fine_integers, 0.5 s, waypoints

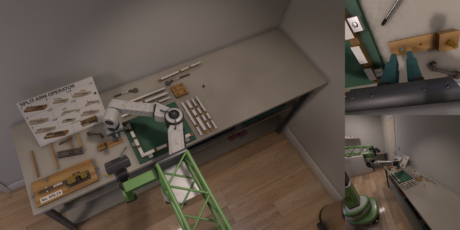R 835 127 903, 0 0 -100, 2 100 0, 20. Base. Camera 33 221 2460, 44 -25 -86, -45 -89 4
83478,12731,90288,250,31378,53,2043,0,0,0

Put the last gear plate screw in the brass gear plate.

83456,12844,87501,193,31417,46,2043,-5,-4,-1
